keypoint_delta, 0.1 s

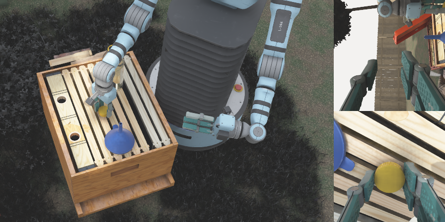R -74 1454 1005, 1 100 0, -77 0 63, 42. L 227 1256 850, -99 -5 14, -5 100 0, 36. Camera 1909, 10 82 57, 99 -12 0

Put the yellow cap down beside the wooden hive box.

R500501500493500506508500494 L500501501
